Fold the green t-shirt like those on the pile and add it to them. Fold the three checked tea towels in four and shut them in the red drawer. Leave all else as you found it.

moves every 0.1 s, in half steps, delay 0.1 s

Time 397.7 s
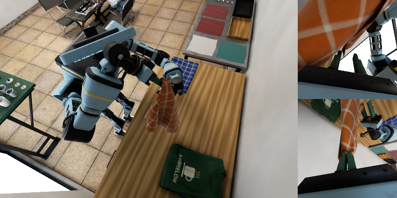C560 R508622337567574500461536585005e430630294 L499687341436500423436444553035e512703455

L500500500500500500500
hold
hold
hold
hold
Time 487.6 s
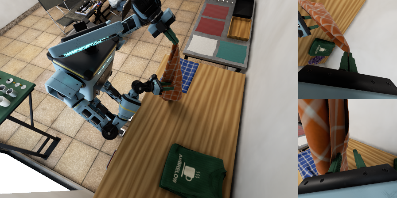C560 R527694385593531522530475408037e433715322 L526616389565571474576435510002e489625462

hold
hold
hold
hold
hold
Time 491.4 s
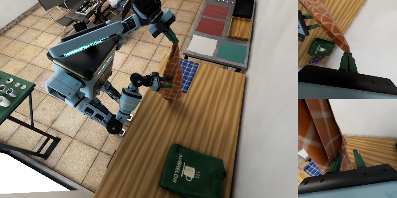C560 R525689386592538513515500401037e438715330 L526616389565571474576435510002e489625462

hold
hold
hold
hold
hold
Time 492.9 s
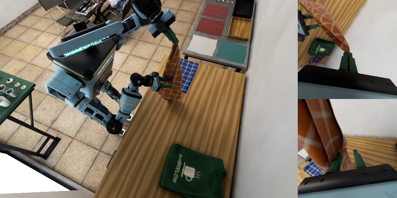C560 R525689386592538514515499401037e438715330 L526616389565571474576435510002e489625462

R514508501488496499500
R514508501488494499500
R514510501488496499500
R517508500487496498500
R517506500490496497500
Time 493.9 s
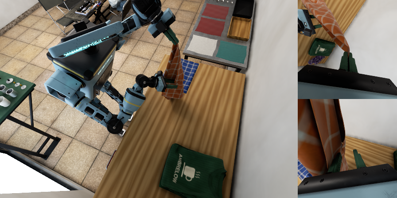C560 R533693387592538513521484404037e440712330 L526616389565571474576435510002e489625462

hold
hold
hold
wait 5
R505500496
R511500495
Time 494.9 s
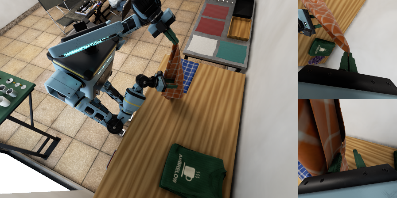C560 R533693387592538513521484404037e440713330 L526616389565571474576435510002e489625462

R514500495
R515500496
R517500500
R516500502
R513502502
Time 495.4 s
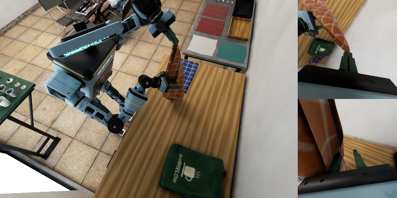C560 R537693386592538513521484404037e441712330 L526616389565571474576435510002e489625462

R513502502
R509502501
hold
hold
hold
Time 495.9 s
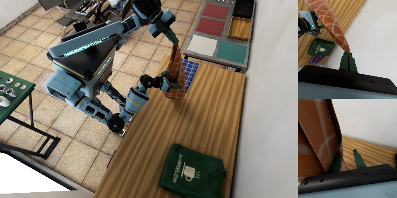C560 R539693386592538513521484404037e442711332 L526616389565571474576435510002e489625462

hold
hold
hold
hold
hold
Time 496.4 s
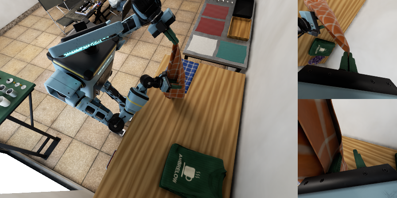C560 R539693386592538513521484404037e442711332 L526616389565571474576435510002e489625462

hold
hold
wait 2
R502496501
R506492502500500500493
R506490505
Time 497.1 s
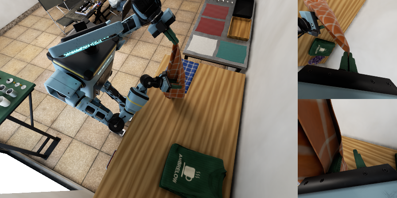C560 R540693386592538513521484404037e442711332 L526616389565571474576435510002e489625462

R505492506500500500491
R505494506
R505494506500500500491e504490501
R503496507
R499500504500500500494
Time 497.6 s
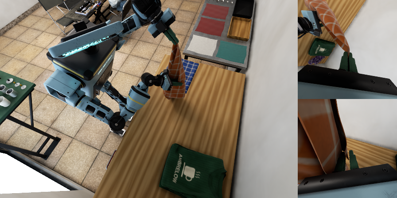C560 R541691388592538513521484404013e444709333 L526616389565571474575435510002e489625462

R498502506
hold
R499500502
R499500502500500500495
hold
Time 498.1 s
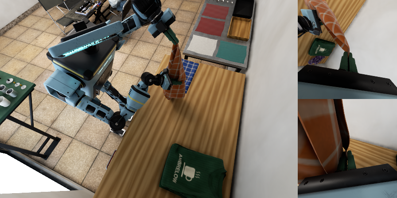C560 R541691389592538513521484404002e444708334 L526616389565571474576435510002e489625462

R500500500
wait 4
R496498495500498500500 L499500502510510497500
R493496490500494500500 L499500504519522494500
R489496487503494500500 L499500504521524491500
R488496489503494500500 L499500504523524489500
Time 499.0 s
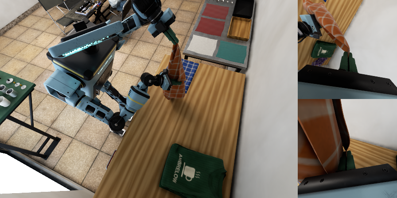C560 R540690388591538515523484404002e443708332 L526616389564572474574433499002e489625463

R489496487502494501500 L499500504524524490500
R491494489500494500500 L496500505523526492500
R491494489500494500500 L498500503521526491500
R489496487502494501500 L499500504521524491500
R489496487502492501500 L499500504523524492500
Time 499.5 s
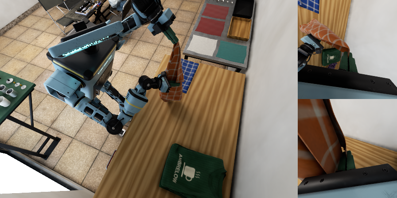C560 R537689384590537521528485405002e440709327 L526616390565572474564430467002e489625464

R489496487502492501500 L498500503523526492500
R490496490502494501500 L499500504521524491500
R490496490500494500500 L499500504523524489500
R491494489501494498500 L498500506524526490500
R489494487502494501500 L498500506523526492500
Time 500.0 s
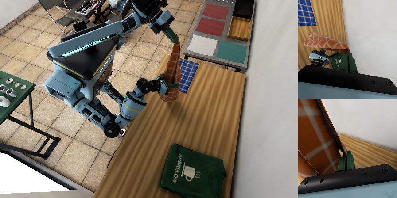C560 R534688381589538527534486407002e438708322 L526616391565572474547436440002e489624466

R487496483500492503500 L498500506520524492500e498494513
R484494484499490504500 L497502508521524491500
R484492484498490503500 L497502508523524492500
R483490483498490503500 L497502508522524494500
R483492483498490506500 L499502509522524494500
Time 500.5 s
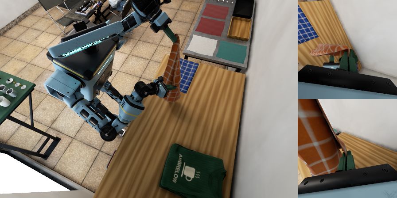C560 R530686377586539533541487410002e435707317 L525616393564572474525449418002e489623468

R483492483498488506500 L497502510523526492500
R483494483498488503500 L496502509521526491500
R483492483498490503500 L497502508520524492500
R483492483496490505500 L497504508522524494500
R483492483496490505500 L497502510523524492500
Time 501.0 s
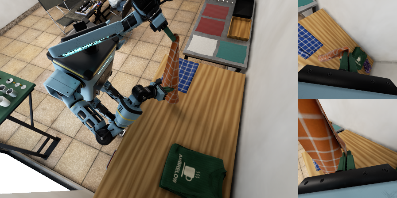C560 R525684372580543541550487415002e431703311 L524617396563573474501466406002e490624471

R484492481499490504500 L497502510521524491500
R483492483499490504500 L497502508520524492500
R483492483498490503500 L497502508522526494500
R484492484496488505500 L499502509523524492500e496494512
R484492481498488506500e488482482 L497502510523524492500
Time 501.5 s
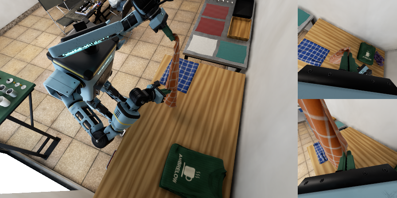C560 R521681368574547547559487420002e428700306 L524618398562574475476487404002e490624473

R481490482498490503500 L496504509522524494500
R478486482494488505500 L495506511521526495500
R477480484489484509500 L495510514521526495500
R477476484486484509500 L494510515519526494500
R477480484486484509500 L495510514520524497500
